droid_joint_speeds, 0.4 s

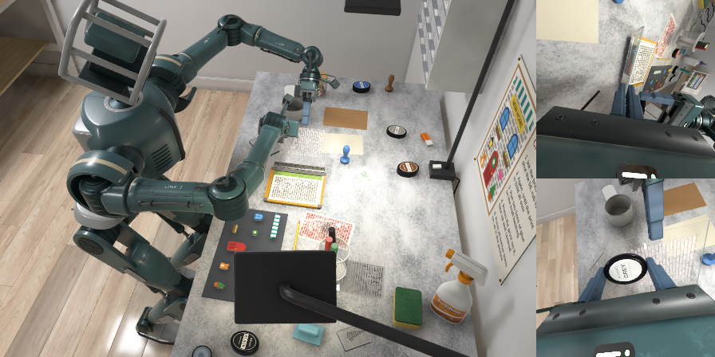R joints 95 2 -95 86 -77 41 -10, 410 224 123, -1 71 -71, 100 1 0, 69. L joints 104 68 -109 88 -39 72 9, 472 287 117, 1 -72 -70, 1 -70 72, 3. Torso joints 271. Base. Camera 590 -864 1086, -14 67 -73, 98 19 -2

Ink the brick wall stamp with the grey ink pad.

[0.08, 0.67, 0.11, 0.58, 0.12, 0.16, -0.07, 0.44, 0.04, -0.01, -0.01, 0.04, -0.06, -0.01, 0.07, 1.00, 0.000, 0.000, 0.000, 0.000]
